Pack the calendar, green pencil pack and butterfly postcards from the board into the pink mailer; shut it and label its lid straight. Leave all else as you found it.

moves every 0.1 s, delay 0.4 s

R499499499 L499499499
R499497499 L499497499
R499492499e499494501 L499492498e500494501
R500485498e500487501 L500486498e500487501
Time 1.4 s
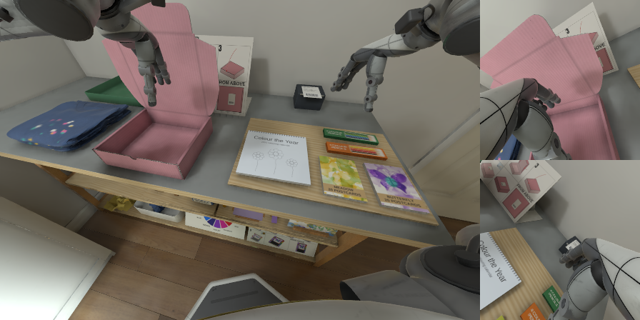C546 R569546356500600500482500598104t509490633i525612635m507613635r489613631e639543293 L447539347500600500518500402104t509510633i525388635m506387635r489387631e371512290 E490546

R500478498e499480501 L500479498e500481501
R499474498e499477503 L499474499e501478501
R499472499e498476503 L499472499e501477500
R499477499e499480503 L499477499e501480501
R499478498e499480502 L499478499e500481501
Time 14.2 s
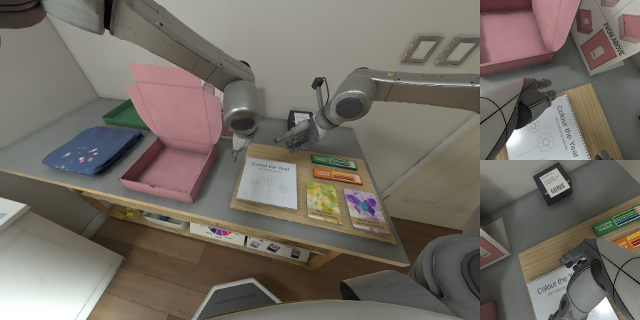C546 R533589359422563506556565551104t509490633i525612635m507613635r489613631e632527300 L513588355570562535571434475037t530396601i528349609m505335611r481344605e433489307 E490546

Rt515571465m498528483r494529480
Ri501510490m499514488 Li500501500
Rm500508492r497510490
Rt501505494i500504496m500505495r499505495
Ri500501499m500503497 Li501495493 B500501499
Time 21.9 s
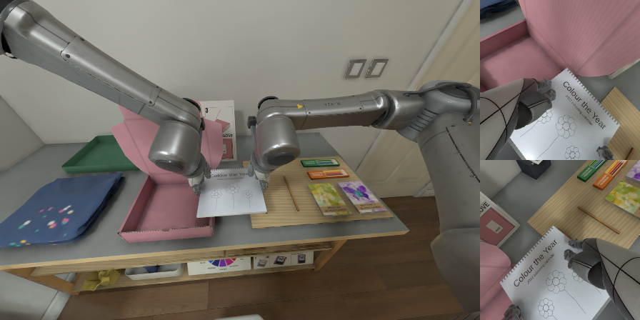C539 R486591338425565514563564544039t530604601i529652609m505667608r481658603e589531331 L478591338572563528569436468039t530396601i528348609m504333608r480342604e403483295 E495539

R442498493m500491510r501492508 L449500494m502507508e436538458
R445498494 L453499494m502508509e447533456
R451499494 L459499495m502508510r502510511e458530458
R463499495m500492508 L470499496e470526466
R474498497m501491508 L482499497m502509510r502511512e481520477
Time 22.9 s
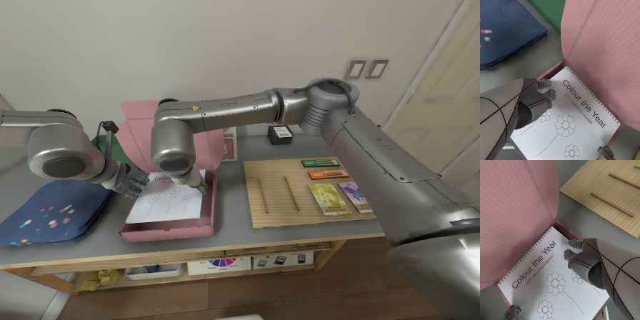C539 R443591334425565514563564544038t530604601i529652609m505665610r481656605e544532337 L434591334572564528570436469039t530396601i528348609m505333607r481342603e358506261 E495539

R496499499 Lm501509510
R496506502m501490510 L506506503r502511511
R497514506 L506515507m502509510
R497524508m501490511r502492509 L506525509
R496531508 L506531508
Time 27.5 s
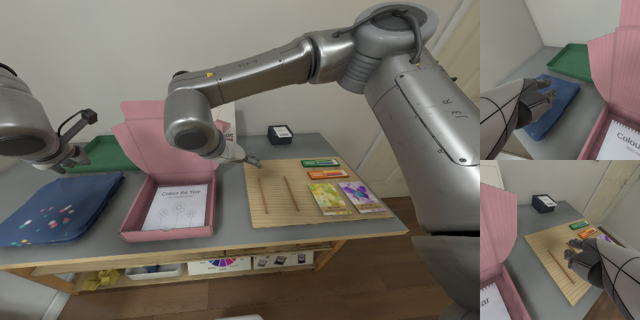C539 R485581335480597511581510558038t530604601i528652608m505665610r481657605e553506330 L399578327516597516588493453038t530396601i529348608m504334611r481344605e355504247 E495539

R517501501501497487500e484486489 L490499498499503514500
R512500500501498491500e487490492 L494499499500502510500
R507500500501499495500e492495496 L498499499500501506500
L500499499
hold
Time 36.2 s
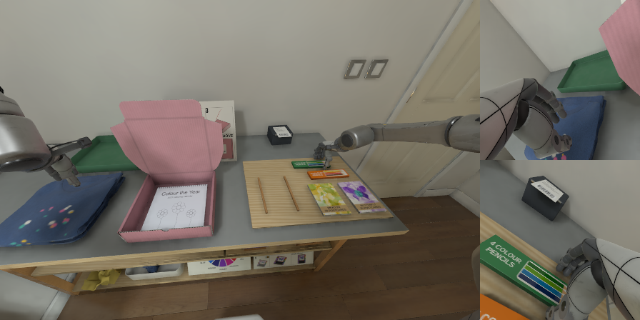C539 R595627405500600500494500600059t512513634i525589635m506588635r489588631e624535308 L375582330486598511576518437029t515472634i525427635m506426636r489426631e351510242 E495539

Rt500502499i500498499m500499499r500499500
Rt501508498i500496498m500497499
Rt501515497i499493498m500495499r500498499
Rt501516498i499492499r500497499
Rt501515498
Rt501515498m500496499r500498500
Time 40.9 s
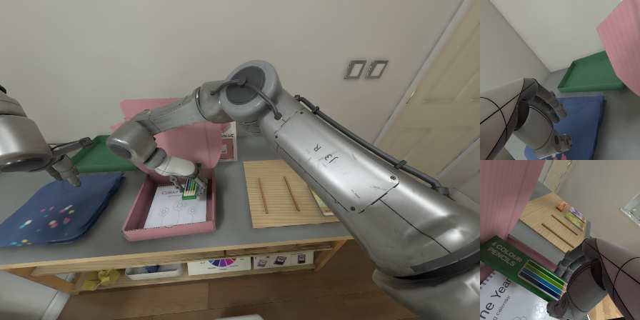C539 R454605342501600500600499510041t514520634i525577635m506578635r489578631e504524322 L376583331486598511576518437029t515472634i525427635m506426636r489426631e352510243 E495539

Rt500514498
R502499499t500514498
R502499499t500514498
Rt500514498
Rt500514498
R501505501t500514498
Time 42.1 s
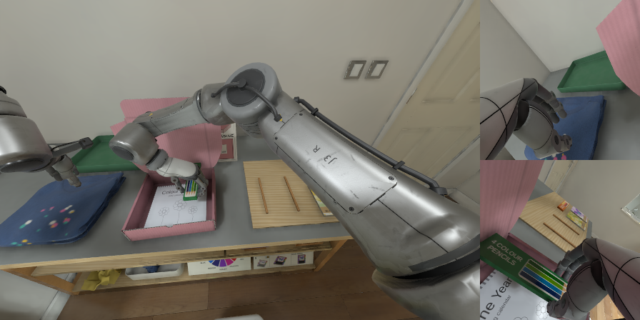C539 R454609343500600500599500511041t514520634i525577635m506578635r489578631e503528322 L376583331486598511576518437029t515472634i525427635m506426636r489426631e352510243 E495539

R501512499t500514497
R501506499501500500500t500514497
R501502499t500514498
Rt500514498
Rt500514498
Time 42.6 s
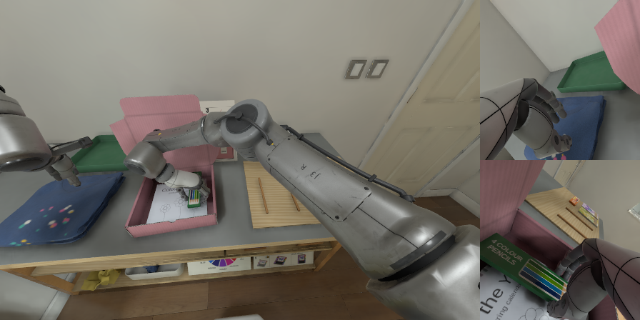C539 R453624346500600499599500514041t514520634i525577635m506578635r489578631e503541323 L376582330486598511576518437029t515472634i525427635m506426636r489426631e352510242 E495539

Rt500514498
Rt500507499i500496499m500497499r500499500
R501499500t500500499i500500501m500500501r500500501
Rt500499500i500501500m500501500r500501500
R501498500i500501500m500501500
R501496500t500500501i500501499m500501499r500501499
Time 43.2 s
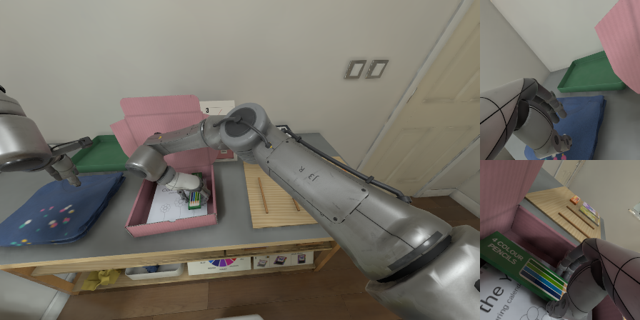C539 R453626346500600500599500514041t514520634i525577635m506578635r489578631e502542324 L376582331486598511576518437029t515472634i525427635m506426636r489426631e352510243 E495539

R500493501t500499500i500501500m500502500r500502500
R499485502t499496500i500505500m500505500r500506500
R499473503t499493500i500509500m500509500r500510500
R503463502t499491500i500512500m500511500r500511500
R509460500t498490500i500512500m500511500r500511500
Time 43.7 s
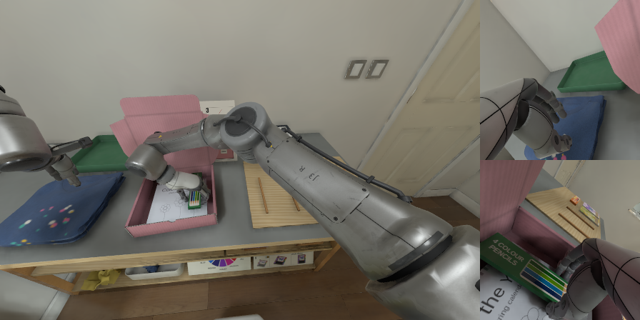C539 R453624347500600500599500514046t513518634i525579635m506580635r489580631e503541323 L376582330486598511576518437029t515472634i525427635m506426636r489426631e352510242 E495539

R521465499t498490500i500511500m500511500r500511500
R536476500t498490500i500511500m500511500r500511500
R549486501t498490500i500511500m500511500r500511500
R555491502t498490499i500510500m500511500r500510500e545477513
R557494502t499490498i500507500m500511500r500510500e544474508
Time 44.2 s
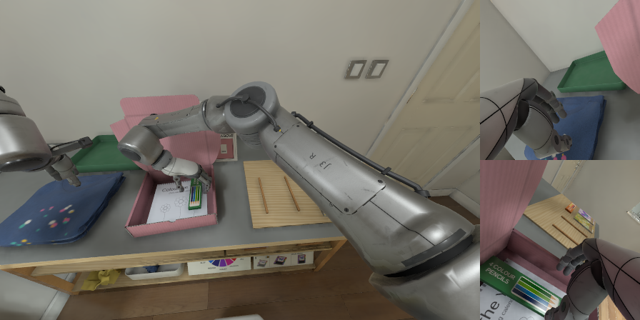C539 R456608348500600500599500514074t511505634i525596636m506595636r488596631e508529325 L376582330487598511576518437029t515472634i525427635m506426636r489426631e352510243 E495539

R558495501499499499500t499490496i500510497m500510498r500511498e545478506
R558496499t499492496i500508496m500508497r500509497
R558498498i500506497m500505497
R558501497500501499500t500498499i500505497 L501498499500500500500
R558503496i500505497
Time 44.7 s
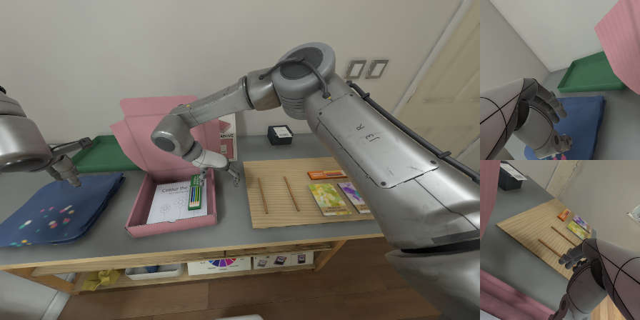C539 R480603349499600500599500515104t509490633i525611635m507612636r488612632e527519330 L376583330486598511576518437029t515472634i525427635m506426636r489426631e352510242 E495539

R558502495499501499500 L501499499
R558502495
R558502495499501499500e546493491
R559503495500501499500
R558502495
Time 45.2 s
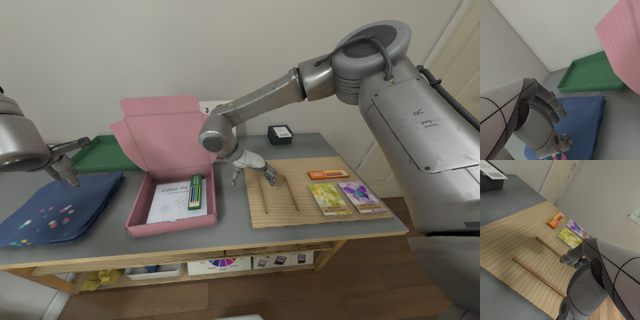C539 R509603349500600501599500515104t508484630i524613634m507618632r488619629e553512332 L375582330487598511576517437029t515472634i525427635m506426636r489426631e351510242 E495539

R557502495500501499500
R557502496
R557502496499501499500
R558502495
R557502495500501500500
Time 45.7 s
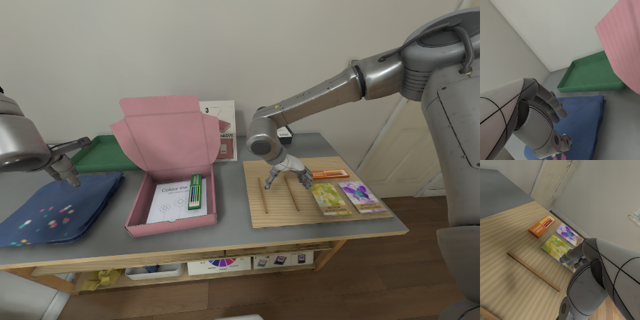C539 R539604347500600500599500514104t508484630i524614634m507618632r488619629e580508327 L375582330487598511576517437029t515472634i525427635m506426636r489426631e351510242 E495539

R557502495
R557502495500501499500
R557502495500501499500
R556502496
R556503496501501499500
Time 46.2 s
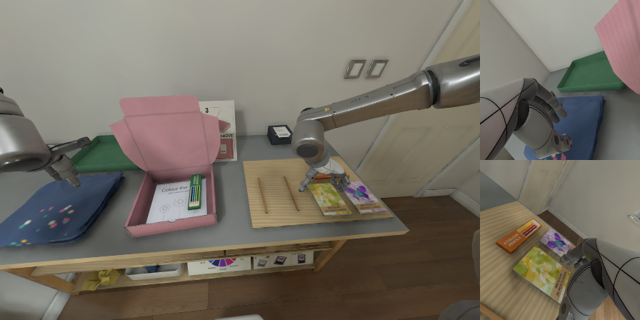C539 R571606345499600500599501513104t508484630i524614634m507618632r488619629e610509311 L375582330487598511576517437029t515472634i525427635m506426636r489426631e351510242 E495539

R555506497e526507468
R551513498e520508474
R546522500
R538524501500501499500
R526520502
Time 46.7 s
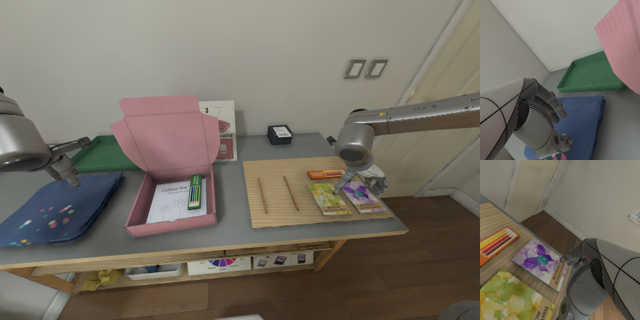C539 R598607344500600500599500512104t508484630i524614634m507618632r488619629e626512295 L375582331487598511576517437029t515472634i525427635m506426636r489426631e351510242 E495539

R515513501
R506505500
hold
hold
hold
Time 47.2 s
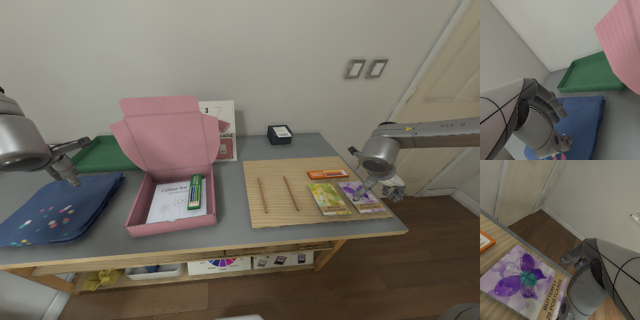C539 R618618345500600499599500511104t508484630i524614634m507618632r488619629e634517286 L375582331487598511576517437029t515472634i525427635m506426636r489426631e351510242 E495539

L500499499
hold
R499499499
hold
R499499499
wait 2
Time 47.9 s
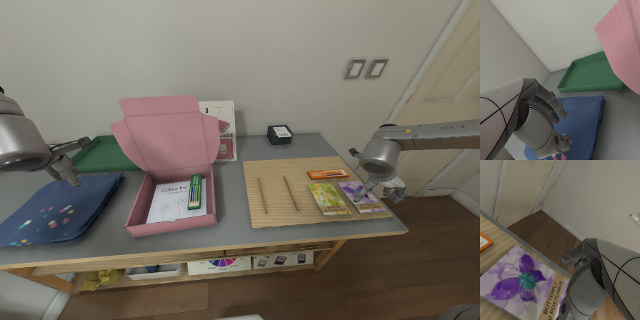C539 R618618345500600500599500511104t508484630i524614634m507618632r488619629e634517286 L375582331487598511576517437029t515472634i525427635m506426636r489426631e351510242 E495539

R500506499
R500512499
R500517499
R500518499
R499514499
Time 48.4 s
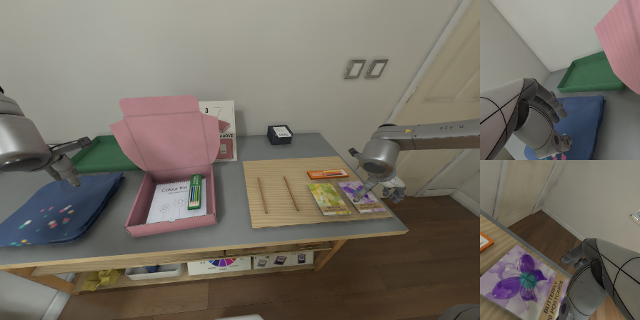C539 R618619345500600500599500511104t508484630i524614634m507618632r488619629e634518287 L375582331487598511576517437029t515472634i525427635m506426636r489426631e351510242 E495539

R500508499
R500504499
R500501499
Ri501504497
Ri501506496
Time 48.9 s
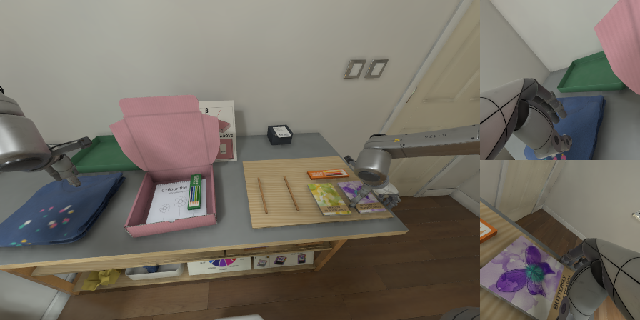C539 R618627345500600500599500511104t508484630i524614634m507618632r488619629e633521291 L375582331487598511576517437029t515472634i525427635m506426636r489426631e351510242 E495539

Rt500501501i501498501m500498501r500497501
Rt501505503i500494501m500495503r500494503
Rt501508504i500493501m500492503r500491502
Rt501510503i500496501m500500499r500489501
Rt501505501r500496500
Rt500503501i500496501m500497501r500497500
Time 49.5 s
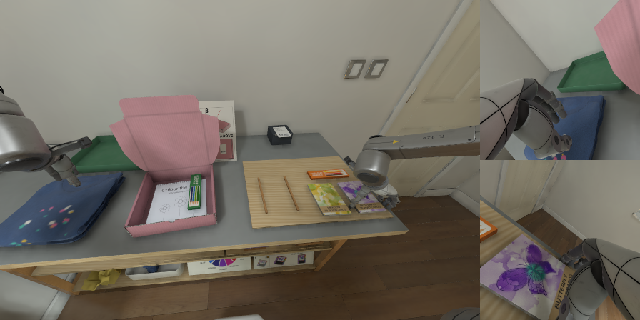C539 R618628345500600500599500511104t508485630i525614634m507617633r488617629e633521291 L375582331487598511576517437029t515472634i525427635m506426636r489426631e351510242 E495539

Rt500506502i500492501m500496502r500497501
Rt500508502
Rt500509502
Rt500509502m500496501
Rt500509502
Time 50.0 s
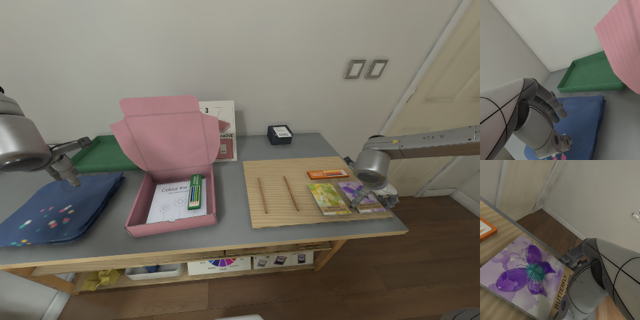C539 R618627345501600500599499511104t509490633i525608635m507615634r488608631e633521292 L375582331487598511576517437029t515472634i525427635m506426636r489426631e351510242 E495539

R500500494t500509502
R500500489t500509502
R501500482t500509502e509504487
R502500477500501501500t500509502m498498500e512507482
R503500474t500509502
R503500474t500509502
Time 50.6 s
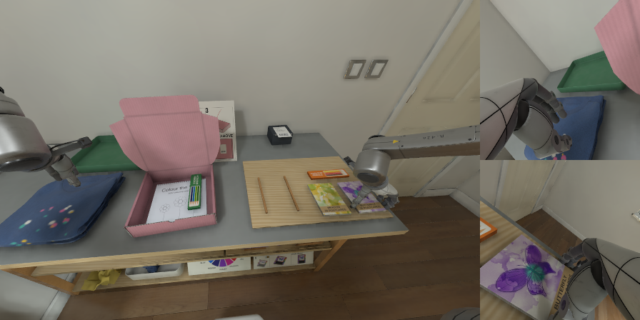C539 R618627344501600500599499511104t509490633i525608635m508614634r488608631e633521290 L375582331487598511576517437029t515472634i525427635m506426636r489426631e351510242 E495539

R502500475500501501500t500509502m499500500
R501500477t500509502
R501500480t500508502m500499501
R501499485500501500500t500508502
R501499492t500509502
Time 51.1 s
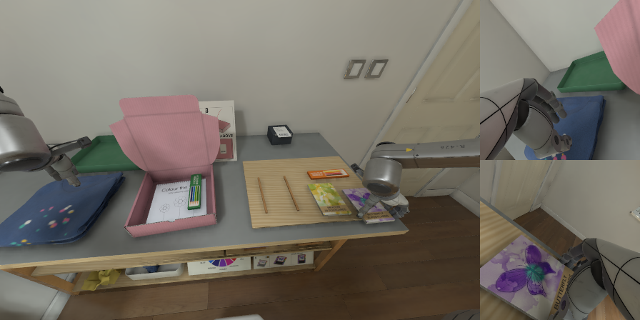C539 R619627333501600500599499511103t509491633i525608635m507613634r488608631e639522281 L375582331487598511576517437029t515472634i525427635m506426636r489426631e351510242 E495539

Rt500509502i499494501m500499500
hold
hold
Rt500504501i500497501r500499500
R500500499t500501500i501500500r501500500
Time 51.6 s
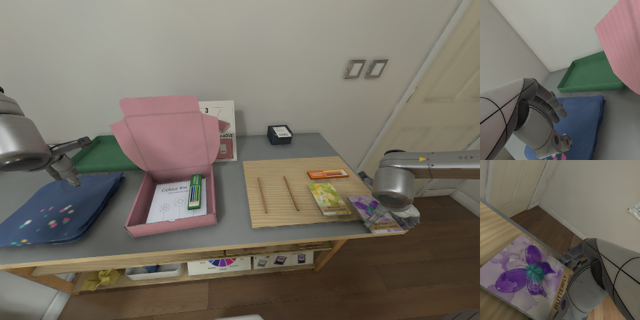C539 R619627325500600500600500509103t509490633i525608635m506612635r488608631e641523276 L375582331487598511576517437029t515472634i525427635m506426636r489426631e351510242 E495539

R500501499t500499500m500501500r500501500
Ri500501500m500502500r500501500
R500501499t500499500r500501500
R500502499i500501501m500502500r500502500
R500503499t500496498i500504500m500505498r500505500
R500503499t499494497i500506498r500507498
R500502499t500496497i499505497
